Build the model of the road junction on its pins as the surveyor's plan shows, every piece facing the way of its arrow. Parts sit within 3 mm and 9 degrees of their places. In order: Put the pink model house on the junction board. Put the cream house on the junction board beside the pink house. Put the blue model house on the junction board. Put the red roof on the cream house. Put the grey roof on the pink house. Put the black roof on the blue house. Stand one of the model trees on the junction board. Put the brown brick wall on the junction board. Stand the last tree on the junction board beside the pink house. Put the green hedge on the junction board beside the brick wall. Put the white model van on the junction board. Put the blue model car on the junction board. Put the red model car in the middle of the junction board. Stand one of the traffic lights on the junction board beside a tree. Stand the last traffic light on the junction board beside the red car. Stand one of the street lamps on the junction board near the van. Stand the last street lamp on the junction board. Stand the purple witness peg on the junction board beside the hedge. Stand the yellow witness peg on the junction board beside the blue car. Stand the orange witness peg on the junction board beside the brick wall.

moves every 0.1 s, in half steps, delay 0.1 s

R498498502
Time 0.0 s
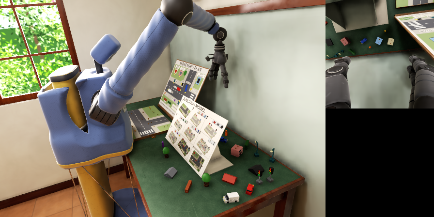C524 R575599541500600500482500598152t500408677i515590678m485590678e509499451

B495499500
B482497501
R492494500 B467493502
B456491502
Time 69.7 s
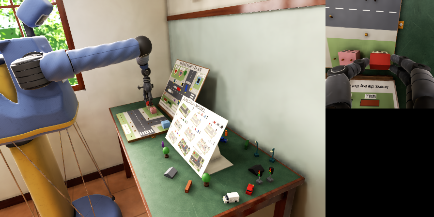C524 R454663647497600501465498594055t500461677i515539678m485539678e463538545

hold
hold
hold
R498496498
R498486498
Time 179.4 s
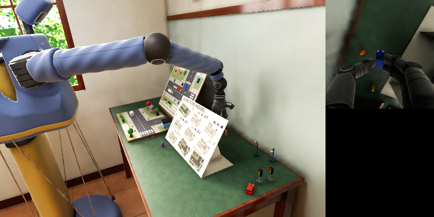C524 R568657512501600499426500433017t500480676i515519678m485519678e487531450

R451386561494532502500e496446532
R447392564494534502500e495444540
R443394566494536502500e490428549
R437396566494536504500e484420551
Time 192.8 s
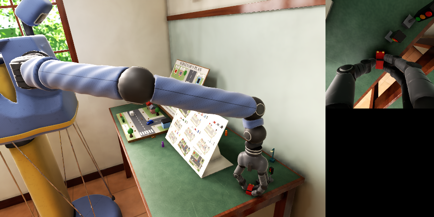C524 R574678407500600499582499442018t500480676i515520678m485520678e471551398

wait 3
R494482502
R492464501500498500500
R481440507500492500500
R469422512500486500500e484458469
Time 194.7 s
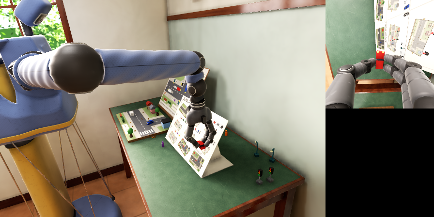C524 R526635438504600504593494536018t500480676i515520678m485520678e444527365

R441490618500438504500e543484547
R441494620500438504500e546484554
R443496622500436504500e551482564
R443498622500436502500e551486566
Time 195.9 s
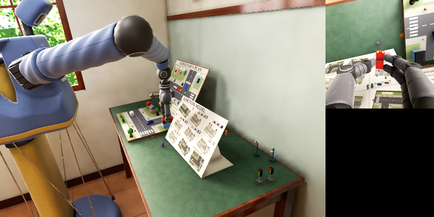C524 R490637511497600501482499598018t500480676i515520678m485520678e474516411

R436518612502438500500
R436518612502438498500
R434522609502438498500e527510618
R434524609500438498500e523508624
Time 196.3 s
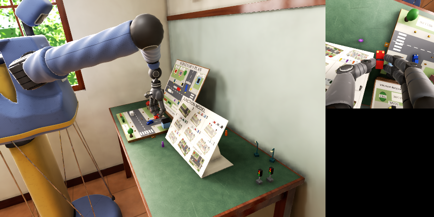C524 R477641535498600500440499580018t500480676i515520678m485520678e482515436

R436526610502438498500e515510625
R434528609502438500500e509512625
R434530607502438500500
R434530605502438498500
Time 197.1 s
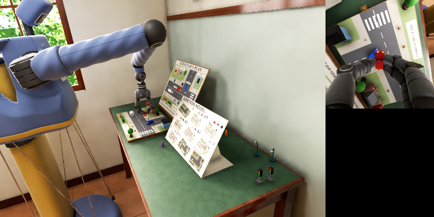C524 R450655580499600499400499501018t500480676i515520678m485520678e483520491

R455544573502456498500e482526585
R466542558504466498500
R475534538504478498500
R484522523502488500500
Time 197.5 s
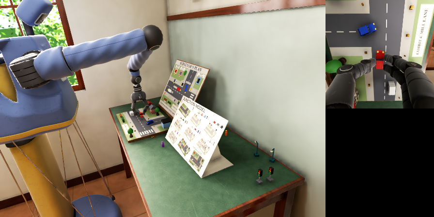C524 R441665596500600500405500469018t500480676i515520678m485520678e479526510

R491510511500494500500
hold
hold
R498498500502500500500
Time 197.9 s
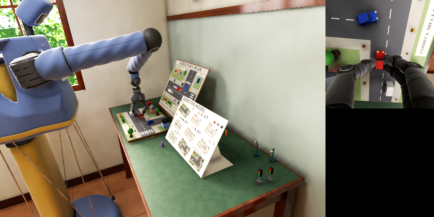C524 R439668599500600500407500463018t500480676i515520678m485520678e478528515

hold
hold
hold
hold
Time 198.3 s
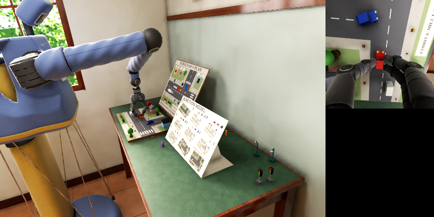C524 R439668599499600501407500463018t500480676i515520678m485520678e478528514

R500500502
hold
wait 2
R502506500498502496500
R506514498497504492500
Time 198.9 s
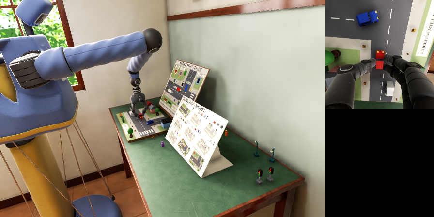C524 R439668599500600501407500463018t500480676i515520678m485520678e478529514

R504514500
R500508500
R498504500
R498506500
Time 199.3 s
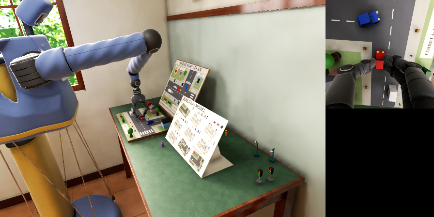C524 R441671599503600500407502465018t500480676i515520678m485520678e478530516

R498508502
R498510502
R498508502
R498504500
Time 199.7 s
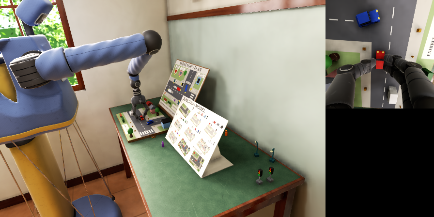C524 R441673599503600500407503464018t500480676i515520678m485520678e478531516

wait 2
R498502502t500505498i500496499m500496499
Rt500502500i500498500m500499500
Rt500499500i500501500m500501500
Rt500498500i500502500m500502500
Rt500497500i500504500m500504500
Rt500496500i500505500m500505500
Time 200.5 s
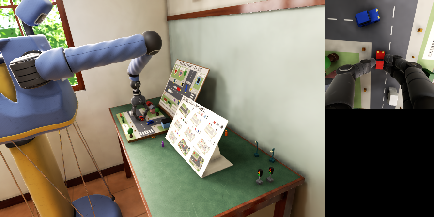C524 R441673599503600500407503464020t500478677i515521678m485520678e478532516

hold
R496500500t500497500i500504501m500504501
R496496500i500504501m500504501
R496484500m500504501
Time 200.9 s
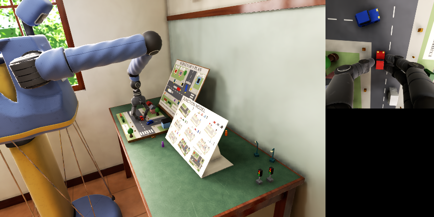C524 R441674599503600500407503464027t500474677i515524677m485523677e478532516

R498468500
R502444496500502500500i500499500m500499500e501458484
R511426487500506500500t500502500i500496500m500496500
R526416472498512500500t500503499i500498499m500498499
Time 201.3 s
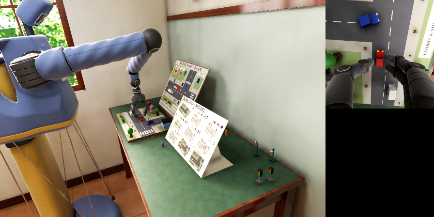C524 R441668598503600500406503465031t500473677i515527678m485527678e478527515

R542418453498518502500t500502500i500497500m500498500
R559426436498524502500t500502500i500498500
R570432425498528502500t500500501i500499500e516454397
R572438419498532502500t500502500i500498500m500499500e512458393
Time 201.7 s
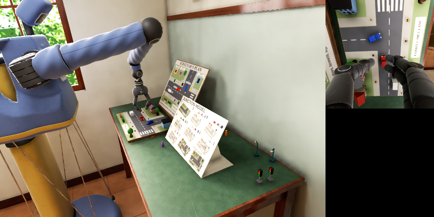C524 R449651589502600499403502477025t500476676i515523678m485524678e481516500

R574440417498532502500t500499500i500500501e508464392
R576444415498532502500i500501500e506474390
R576448415498534502500t500499500i500501500e502478392
R578448416498534502500e498480394
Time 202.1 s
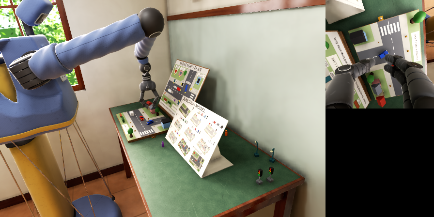C524 R465639571501600499400501499025t500476677i515523678m485523678e482507477

R578448416498532502500e491476401
R578448416498532500500
R576448415498534500500
R576450415498534502500
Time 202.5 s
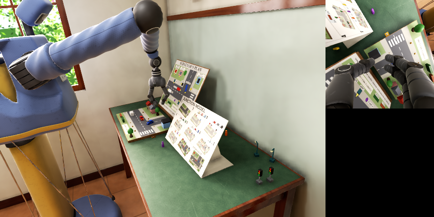C524 R482628553499600499403499524025t500476677i515523678m485523678e481502454

R580450416498534502500e482486420
R578450416498532502500e479482426
R580448416498534500500e477480432
R579452414498534500500e472462446
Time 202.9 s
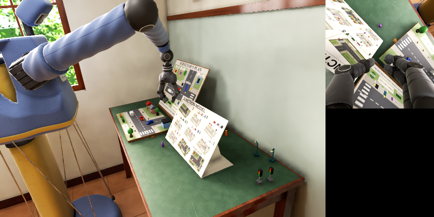C524 R499618534497600499412498547025t500476677i515523678m485523678e477499436

R581452414498532500500e473464454
R582454416498532500500e479480456
R584460416500534500500e485496461
R588468416500534500500
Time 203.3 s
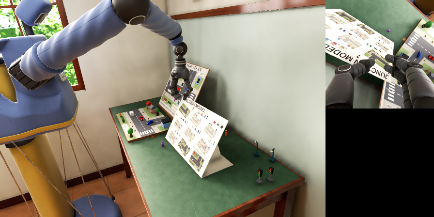C524 R517608516496600500425497567025t500476677i515523678m485523678e471492424

R590474418500532500500
R592486419498532500500
R594494421500532500500
R594504421500530500500e510522503
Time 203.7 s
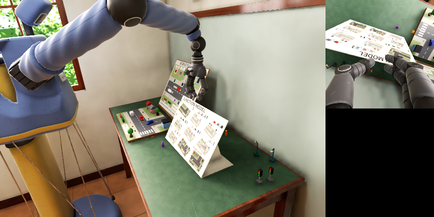C524 R536604498494600502444495582025t500476677i515523678m485523678e469494418

R592514419500530500500e513524509
R586522416500528498500
R581534414498528498500
R569546409498526498500
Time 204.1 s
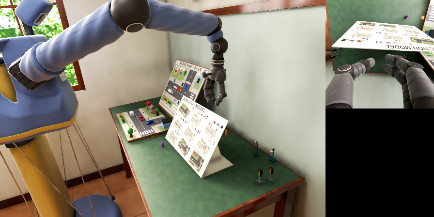C524 R556606481494600505463493593025t500476677i515523678m485523678e471499418

R561552408498524498500
R553558404498522496500e512550495
R547564405498522496500e512552497
R541566407498520496500e514564495
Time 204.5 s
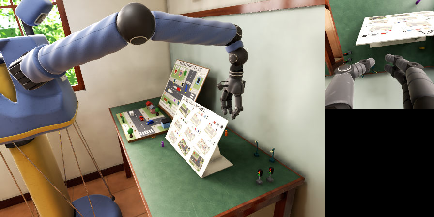C524 R570617461494600505480494598025t500476677i515523678m485523678e474508417

R539568407498520498500e516576499
R539572407498520498500e519572511
R539576407498518496500e521576518
R537576412498516496500e522578528
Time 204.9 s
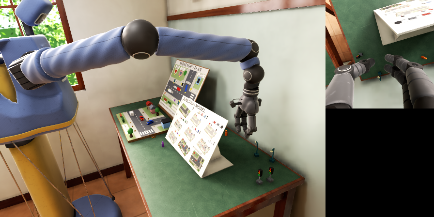C524 R579632440495600506496494600025t500476677i515523678m485523678e477520416

R530576418498516498500
R525570434498514498500
R518562451498510496500
R510548469498506496500
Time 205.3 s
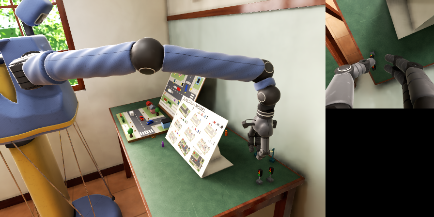C524 R587648423496600506507494600025t500476677i515523678m485523678e480535421

R505532482498504498500
R500514494
hold
hold
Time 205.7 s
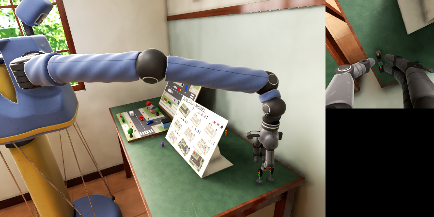C524 R590656417497600506511494599025t500476677i515523678m485523678e482543425

hold
hold
hold
R492508501500502498500
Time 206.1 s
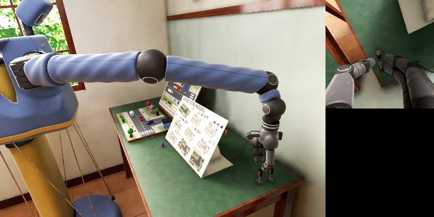C524 R590656417498600506511495599025t500476677i515523678m485523678e482543425

R492520499
R492536497500502500500
R494544502
R494540504
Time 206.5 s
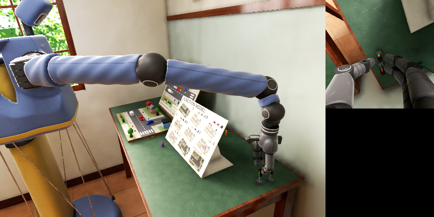C524 R590662417498600506512494599025t500476677i515523678m485523678e482546425

R494526502
R492510501
R490500501
hold
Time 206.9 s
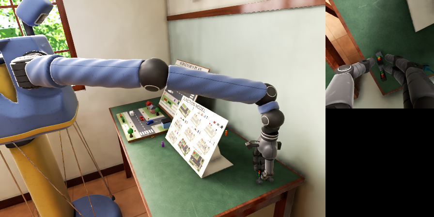C524 R590667417498600506512495599025t500476677i515523678m485523678e483551428

Rt500504500i500496500m500497500
Rt500505500i500495500m500496500
Rt500505500i500495500m500496500
Rt500505500i500495500m500496500
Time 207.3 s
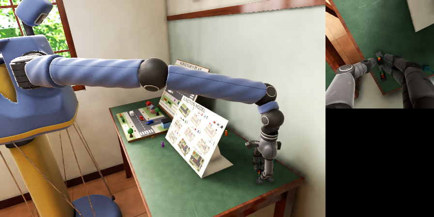C524 R590667417498600506512495599018t500479677i515519678m485520678e483551427

Rt500505500i500495500m500496500
Rt500505500i500495500m500496500
Rt500505500i500494500m500496500
Rt500500499i500499500m500496501
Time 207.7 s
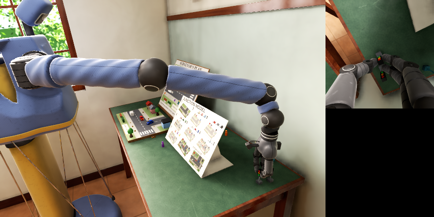C524 R590667417498600506512495599008t500485677i515515679m485516678e483551427

Rt500499499i500500499m500496500
Rm500495500
Rm500494500
Ri500498500m500499500
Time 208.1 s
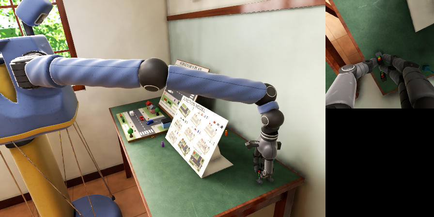C524 R590667417498600506512495599007t500483676i515515678m485511678e483551427

Rt500504499i500496499m500499499
Rt500507498i500494498m500498498
Rt500507497i500493497m500497497
Rt500507497i500492497m500496498
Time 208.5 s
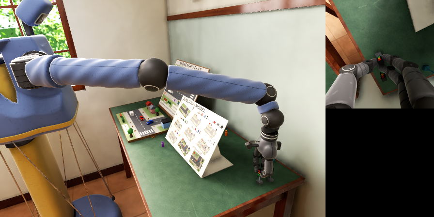C524 R590667417498600506512495599003t500486676i515515678m485508677e483551427

Rt500506498
Rm500499500
hold
R492494501
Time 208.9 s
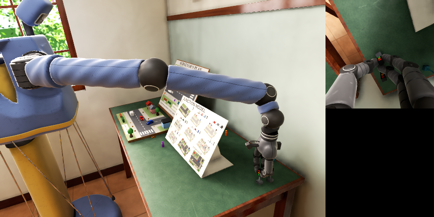C524 R590667417498600506512495599001t500486676i515514678m485505675e483551427

R492482501
R490462505
R485434513500498498500
R480412527500494498500
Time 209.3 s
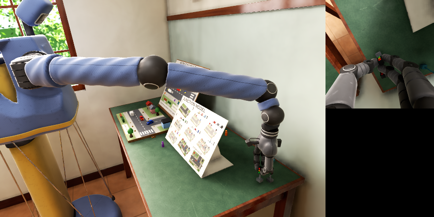C524 R590662418498600506511495599001t500486676i515514678m485505675e482548426

R471396542500490498500e486426469
R465390562502486500500e486422477
R460392573502484500500
R460398581502482500500
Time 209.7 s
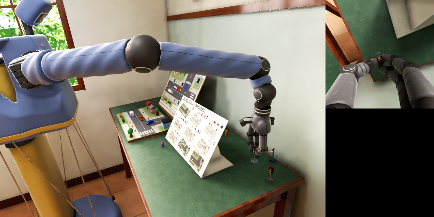C524 R585641428500600506503494600001t500486676i515514678m485505675e477530414

R460398585502482498500
R457400587502480500500
R455402587504480500500e491448507
R453404589504478500500e491446511
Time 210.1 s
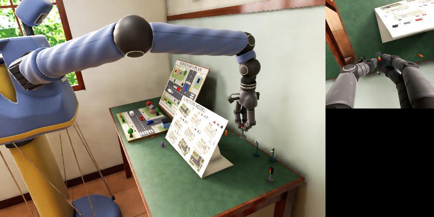C524 R577621445501600507489493599001t500486676i515514678m485505675e472515408

R449406589504478500500
R445408590504478500500
R435418589502478502500
R425428587502476502500e489456511
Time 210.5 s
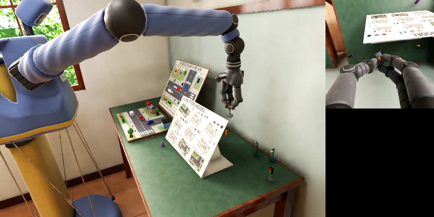C524 R567602463502600509474492596001t500486676i515514678m485505675e468504406

R412444584502474504500e481444509
R398460577502474504500e482454501
R386484574502474506500e486476493
R384504572502474506500e493494491
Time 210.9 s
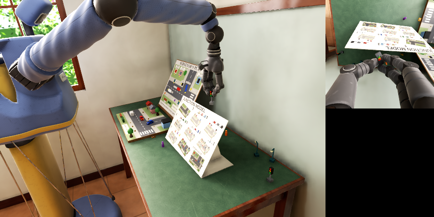C524 R544592482499600509455491589001t500486676i515514678m485505675e462491405

R387522570500474506500
R389534570500474506500
R391544570500474506500
R393550570500474504500e515516513
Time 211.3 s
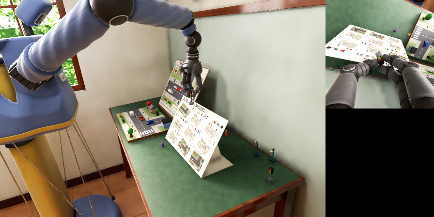C524 R522599496495600508439491579001t500486676i515514678m485505675e462492404

R393554568500474504500e517514519
R393554568500476504500e520518526
R393556568500476504500e526524532
R397556571500474504500e529522540
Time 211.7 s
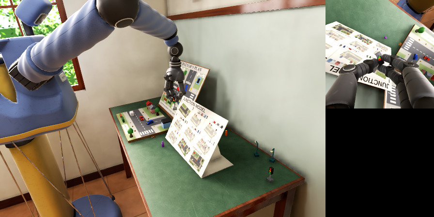C524 R503609508493600505428491569001t500486676i515514678m485505675e464493407

R401554567500476504500e533536541
R405552563500478504500
R403552563500478504500
R401554567500476502500
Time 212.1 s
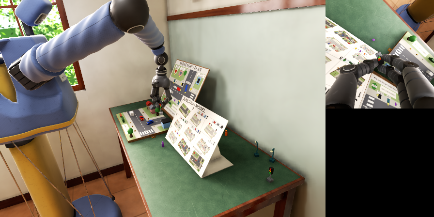C524 R483620521491600503417491555001t500486676i515514678m485505675e471499417

R397556569500476502500e535530575
R397558569500476502500e532526583
R399560567500476502500e531532591
R399560567500476502500e529536598
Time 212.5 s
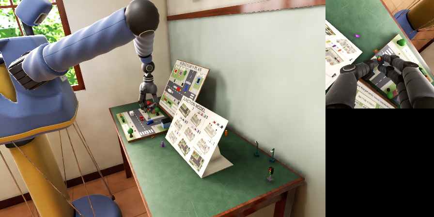C524 R462633535490599500409491540001t500486676i515514678m485505675e478503435

R401562565500476502500
R403566561500476502500
R416564554500480500500
R433560543500484500500
